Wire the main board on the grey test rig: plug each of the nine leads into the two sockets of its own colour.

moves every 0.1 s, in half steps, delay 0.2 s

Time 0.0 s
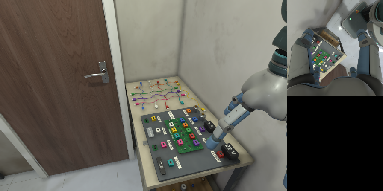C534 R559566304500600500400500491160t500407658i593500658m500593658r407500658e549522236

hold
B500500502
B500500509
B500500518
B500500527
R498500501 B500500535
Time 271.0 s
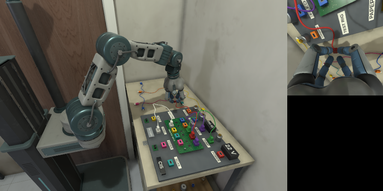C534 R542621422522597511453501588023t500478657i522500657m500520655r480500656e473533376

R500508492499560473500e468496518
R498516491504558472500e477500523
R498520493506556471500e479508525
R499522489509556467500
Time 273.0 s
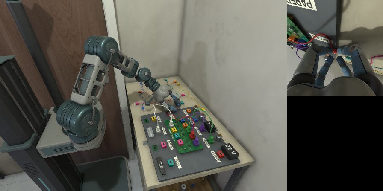C534 R542632417572568488534479592022t500479656i521500657m500520655r480500656e461539390

R498518501
R499516502i496500498m500499500r501500499
R499512502502498501500t500502499r502500499
R499504502t500502500m500498500
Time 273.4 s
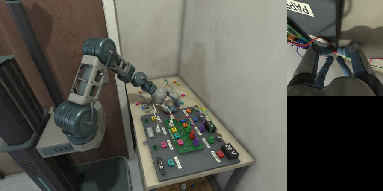C534 R542632417576564490532477592021t500479656i520500656m500520655r481500655e460540391

R499496502501500502500
R501488502
R502480501
R500476500t500502499i498500499m500502500r499500501
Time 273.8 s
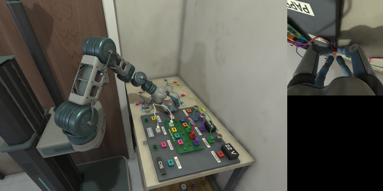C534 R542631417576565490532477592021t500478657i521500656m500518655r482500655e460539390

R501478498
R501486498
Ri497500499
hold
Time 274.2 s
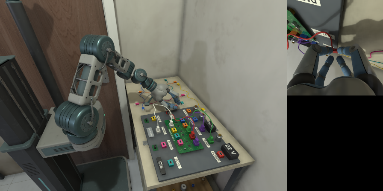C534 R542626417576565490532477592022t500479657i522500657m500520655r481500656e459537388

hold
Rt500504498i493500497m500497499r503500498
Ri492500497m500496498r504500498
Rt500504498m500495498
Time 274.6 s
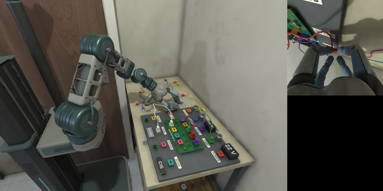C534 R542627417576565490532477592021t500479656i522500657m500519655r482500655e459537388

Rm500497499
hold
hold
R504482493509506513500
R507462481520516526500
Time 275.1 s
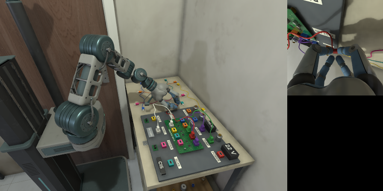C534 R542627417576565490532477592017t500479656i521500657m500515654r485500654e459537388

R511448461536530529500t500505498i492500496m500499499r502500499
R512448447547544523500t500506498i490500496m500497499r504500499
R513446439550556522500t500507497i488500494m500495498r505500497
R512446435550560522500t500508496i486501493m500494497r506500497
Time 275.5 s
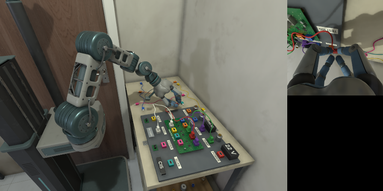C534 R543619412563577492550467580017t500479656i521500656m500515653r485500654e458531376

R511446437547564523500t500509496i484501493m500494497r506500497
R509448436543566524500t500510495i483501491m500493496r507500496
R509450436541566526500e508504465
R507450438536568527500
